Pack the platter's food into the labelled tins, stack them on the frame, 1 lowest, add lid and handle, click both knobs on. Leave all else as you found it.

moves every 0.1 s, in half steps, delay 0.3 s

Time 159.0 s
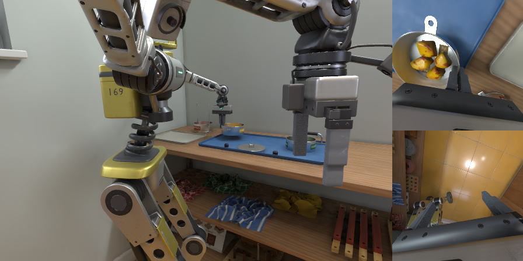C512 R541533331500600500490500401110e472460319 L536567585500600500408500540004e471485571

hold
L500494500
L501472502
L499446503
L492420507499496498500
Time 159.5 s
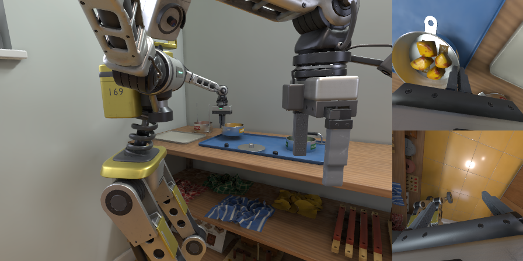C512 R541533331500600500490500401110e472460319 L536567585500600500408500540004e471484571

L487406516499490498500
L478404526500484500500
L471408535500480500500e472494494
L463416547499474498500
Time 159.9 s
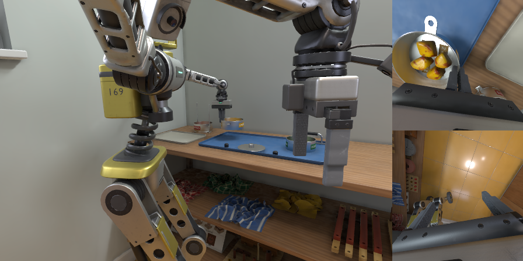C512 R541533331500600500490500401110e472460319 L535557586500600500408500539004e467482571

L456426557499470498500
L451438561500466500500
L448448562500464500500
L448452564500466500500
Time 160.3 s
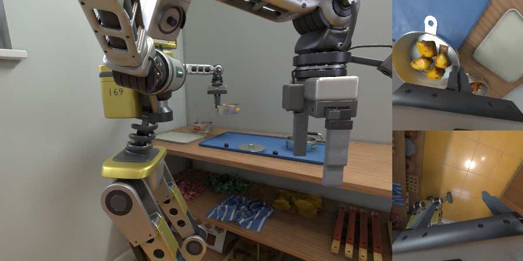C512 R541533331500600500490500401110e472460319 L527534596501600500402501522004e460479569

L447454565502466499500
L447458565502464499500
L447462565499464498500e510498503
L449474566499466498500e519500505
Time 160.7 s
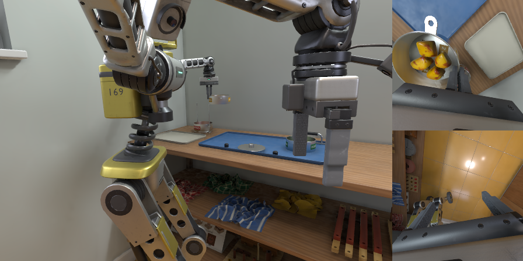C512 R541533331500600500490500401110e472460319 L516523610500600499400500495004e458477568

L451488565502466499500e525500507
L451508561502466499500
L452530558502468499500
L468552539502480499500
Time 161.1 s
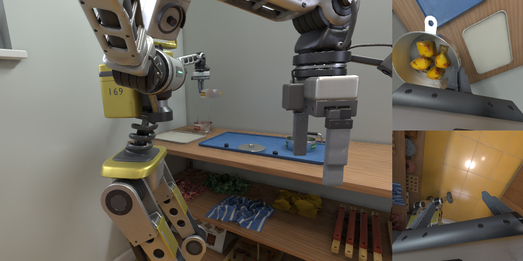C512 R541533331500600500490500401110e472460319 L504516624501600499405501468004e462476569

L489566515500492500500
L500566504
L501556502502500499500
L502532499
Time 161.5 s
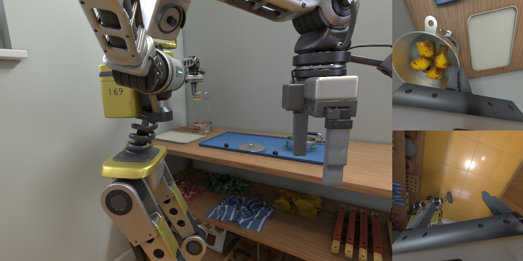C512 R541533331500600500490500401110e472460319 L496525634501600499413501450004e465480570

hold
L499498498
hold
hold
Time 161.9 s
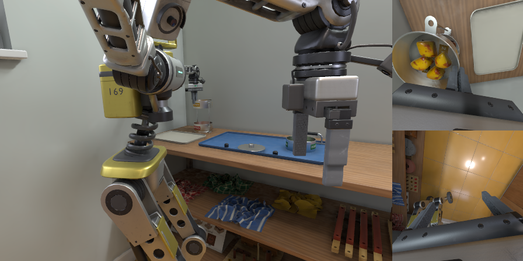C512 R541533331500600500490500401110e472460319 L496535635501600499413501450004e464482570

L498504501502500499500
L497510499503500501500
L499516498
L502522499
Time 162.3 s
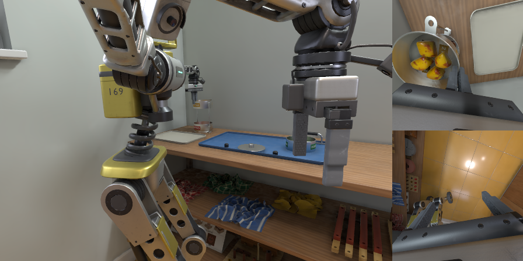C512 R541533331500600500490500401110e472460319 L496535635501600500413501450004e463482570

L500536500
L500552500
L500560500
L500562500
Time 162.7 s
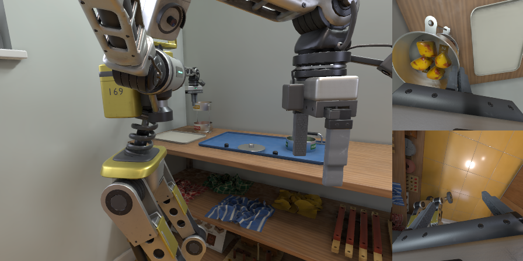C512 R541533331500600500490500401110e472460319 L495540634500600500413500450004e462484570

L500556500
L500548500e506522504
L500534500
L500520500
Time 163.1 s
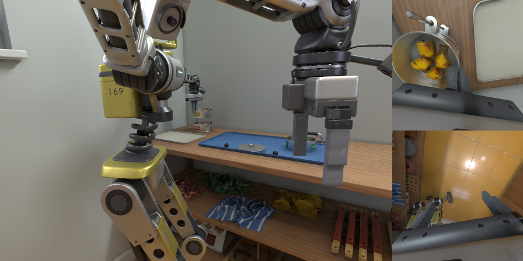C512 R541533331500600500490500401110e472460319 L495554634500600500413500450004e464487570

L500508500
hold
hold
L500498500500500500512
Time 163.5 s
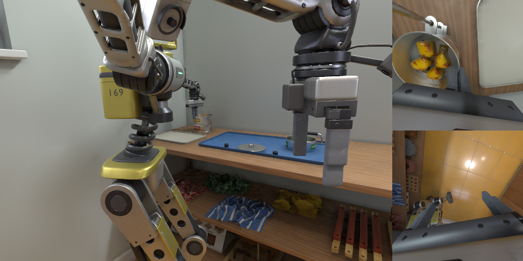C512 R541533331500600500490500401110e472461319 L495561634500600500413500450004e465490571

hold
L500500500
hold
L500486500
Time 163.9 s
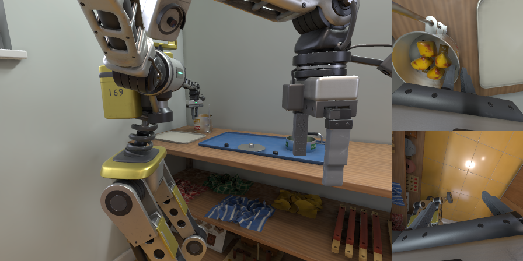C512 R541533331500600500490500401110e472461319 L495561634500600500413500450016e465490571

L502458499
L510440487500504500500
L529440460500510500500
L548458437500516500500
L557488423500518500500e472490494
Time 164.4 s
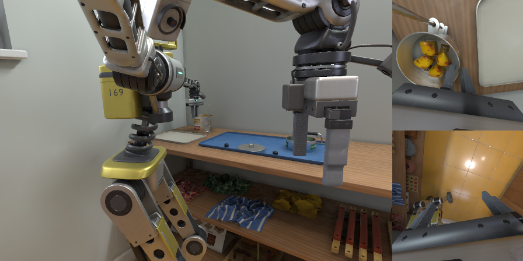C512 R541533331500600500490500401110e472461319 L496555634500600500413501450016e462487570

L563510416500520500500
L567516415500522500500
L565516415498522501500
L567516415497520499500
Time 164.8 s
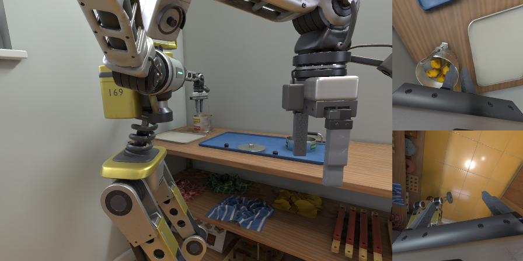C512 R541533331500600500490500401110e472460319 L507548620500600501408501461016e456483568

L564516413498520501500
L564514413500522500500e525510507
L567514415499522498500e532516509
L567514416497520499500
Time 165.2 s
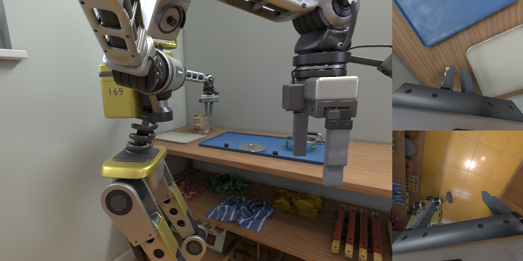C512 R541533331500600500490500401110e472460319 L521552601500600501403500477016e459483569

L568516418498520501500
L569516420500522500500
L572514421500522500500
L572512423500520500500
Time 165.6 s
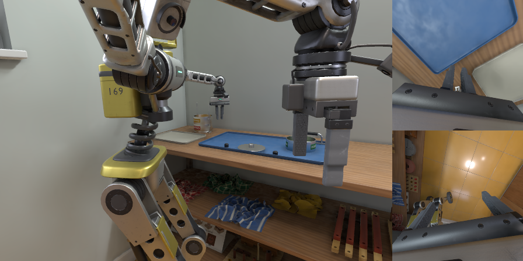C512 R541533331500600500490500401110e472460319 L536555582500600500400500493016e468486571

L575512424500520500500
L578514425500522500500
L578514427499522498500
L579512429499520498500
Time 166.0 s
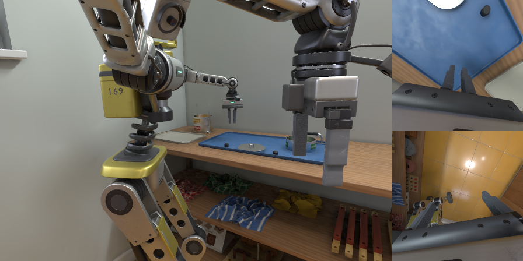C512 R541533331500600500490500401110e472460319 L550558566500600500400500507016e479489572

L580512431500520500500
L584512431500522500500
L586512435500522500500e591516454
L587510437500520500500e586516446
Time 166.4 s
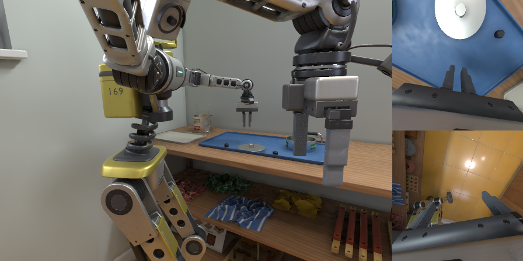C512 R541533331500600500490500401110e472460319 L570561548500600500403500525016e503497566

L587508439499520498500e583518438
L585514439499520498500e582512430
L584512446499520498500
L573508455500518500500
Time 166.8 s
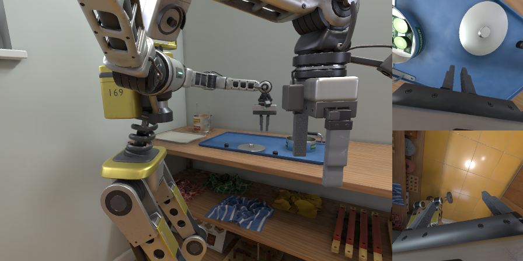C512 R541533331500600500490500401110e472460319 L589563533499600500409500541016e523501554

L550506469502512499500
L523502486
L504500500499500498500
L499500503
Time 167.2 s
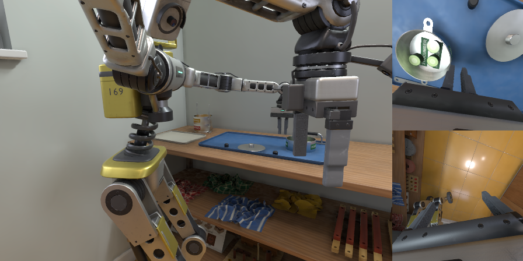C512 R541533331500600500490500401110e472460319 L604566523499600500415500552016e535502541

hold
L500510500
L501532502
L501544502
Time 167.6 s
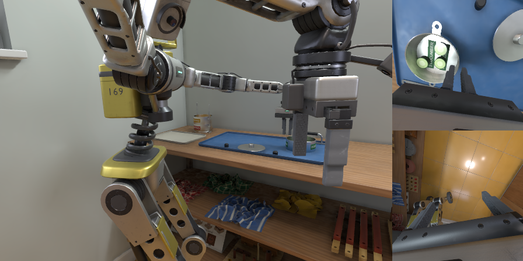C512 R541533331500600500490500401110e472460319 L607566522500600500416500554016e537503538

L501538502
L500524500
hold
hold
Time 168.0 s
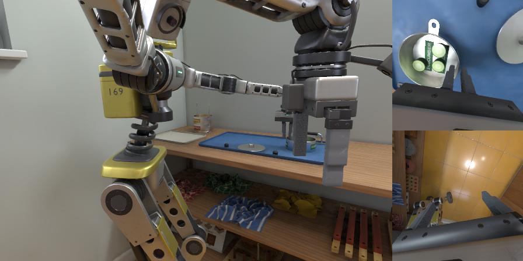C512 R541533331500600500490500401110e472460319 L607572522500600500416500554016e538505537

L500500500500500500484
hold
hold
hold
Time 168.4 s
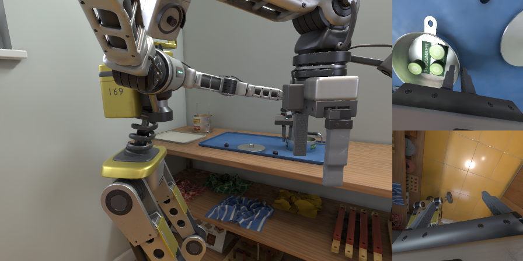C512 R541533331500600500490500401110e472460319 L607575522500600500416500554015e538506536

L500498500
L500486500
L500472500
L502464499
L500464500
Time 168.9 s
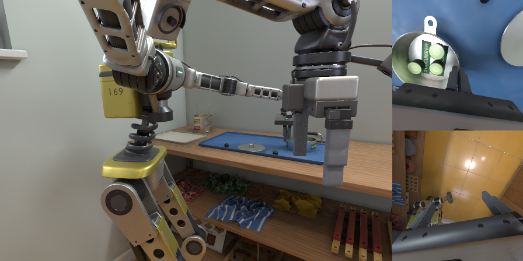C512 R541533331500600500490500401110e472460319 L607574522499600500416500554004e538506536

L500476500
hold
hold
L482484518499494498500
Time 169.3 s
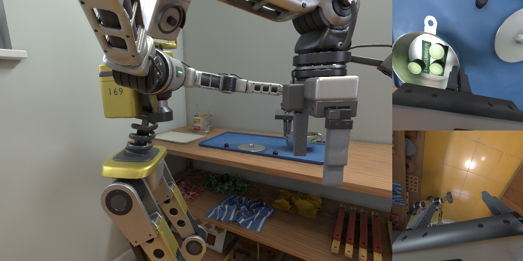C512 R541533331500600500490500401110e472460319 L607567522500600500416500554004e538503538

L462468539499488498500
L445454557499484498500
L436450565500482500500
L431448569498482501500
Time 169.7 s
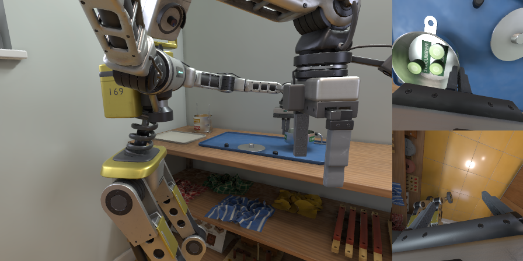C512 R541533331500600500490500401110e472460319 L603564526500600500413500550004e533502544

L431450569498480501500
L431452569500480500500
L430454572500480500500
L428454573498480501500
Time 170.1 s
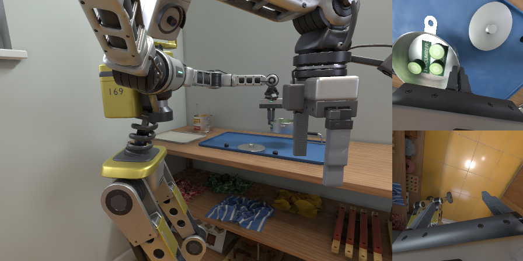C512 R541533331500600500490500401110e472460319 L588553541500600500407501537004e518497559

L428456573500480500500
L430460572500480500500
L430462572500480500500
L428464573500480500500
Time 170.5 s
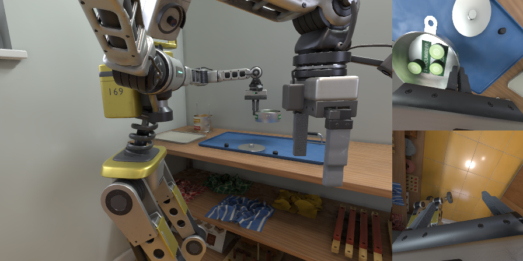C512 R541533331500600500490500401110e472460319 L573543557500600500403500523004e501493567

L426466573500480500500
L427468575500480500500
L427468575500478500500
L427470575500478500500
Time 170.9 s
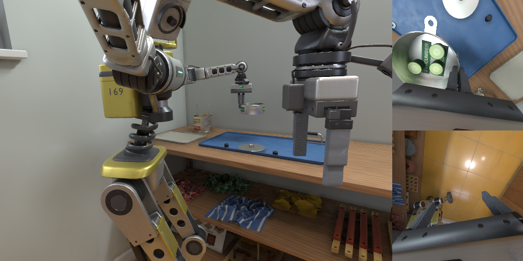C512 R541533331500600500490500401110e472460319 L556535573500600500400500507004e485490571

L427472575500480500500e448502500
L425476576500480500500e454504497
L425478576502478499500e457498496
L425478576502478499500e464494495
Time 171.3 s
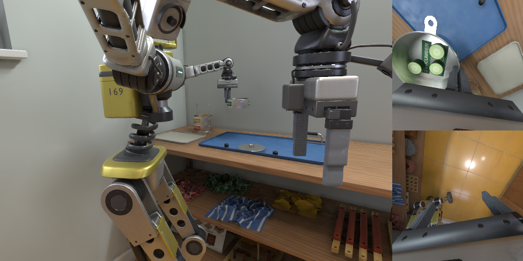C512 R541533331500600500490500401110e472460319 L540529590500600499400500491004e472489571

L425478576500478500500e472484496
L425478576500478500500e476472495
L425480576502480499500e477466492
L425478576502480499500e491472495
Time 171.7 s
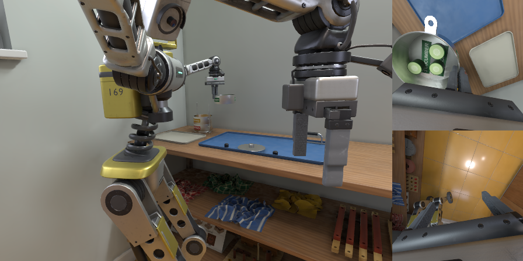C512 R541533331500600500490500401110e472460319 L523524607500600499403500474004e464488570

L426478578502478499500
L428488577502478499500
L434502570500482500500
L455536544500488500500
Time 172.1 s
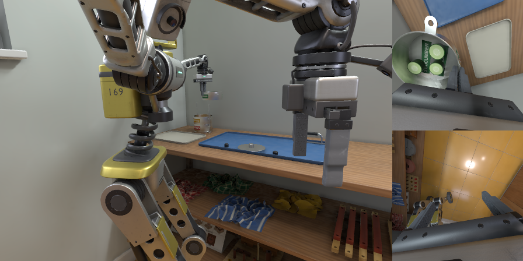C512 R541533331500600500490500401110e472460319 L506520624500600499409500459004e462482570

L482566518
L496570506
L501558502
L502532499
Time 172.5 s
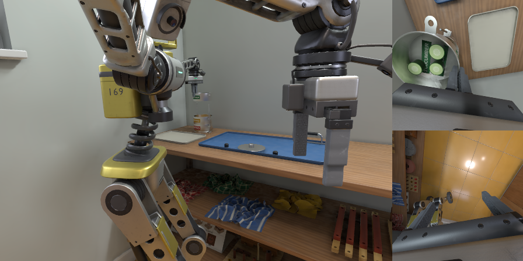C512 R541533331500600500490500401110e472460319 L496527634501600499413500450004e465483570

hold
L500498500
hold
L500500500502498499500
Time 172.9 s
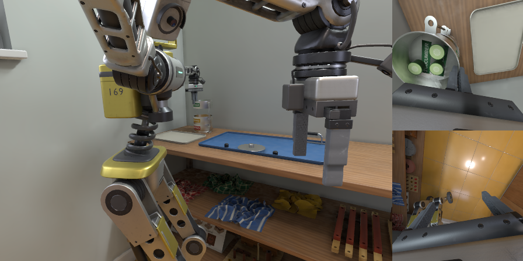C512 R541533331500600500490500401110e472460319 L496535635501600499413500450004e464485570

L499506498
L499514498502500499500
L499522498
L500528500502500499500
L500538500
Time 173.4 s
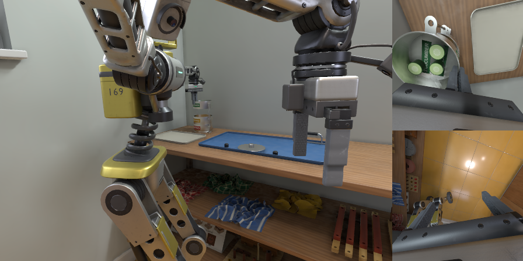C512 R541533331500600500490500401110e472460319 L495536634500600500414500449004e463486570

L500546500
L500538500
L502522499
hold
